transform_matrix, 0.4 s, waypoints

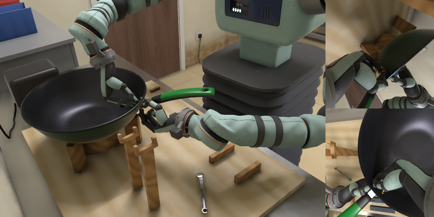R 507 -32 1018, -42 78 -46, 44 -27 -86, 0, tips 12 34 104, 18 41 105, 3 40 105. L 494 -22 1005, 18 -86 48, -8 48 88, 4, tips 14 -26 90, 16 -48 92, 5 -37 57. Base. Camera 831 484 1397, -52 -65 -56, -75 66 -7
right matrix: 0.797 0.438 -0.416 0.507 0.558 -0.273 0.783 -0.032 0.229 -0.857 -0.462 1.018; gripper: 0.000; thumb: 0.012 0.034 0.104; index: 0.018 0.041 0.105; middle: 0.003 0.040 0.105
left matrix: 0.981 -0.078 0.176 0.494 0.192 0.476 -0.858 -0.022 -0.017 0.876 0.482 1.005; gripper: 0.004; thumb: 0.014 -0.026 0.090; index: 0.016 -0.048 0.092; middle: 0.005 -0.037 0.057
base: 0.000 0.000 0.000

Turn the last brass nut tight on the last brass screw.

right matrix: 0.797 0.438 -0.416 0.507 0.559 -0.273 0.783 -0.032 0.229 -0.857 -0.462 1.017; thumb: 0.013 0.040 0.103; index: 0.017 0.037 0.104; middle: 0.004 0.039 0.104
left matrix: 0.801 0.509 0.314 0.495 -0.090 0.621 -0.778 -0.021 -0.591 0.596 0.544 1.007; gripper: 0.006; index: 0.014 -0.053 0.092; middle: 0.005 -0.037 0.060
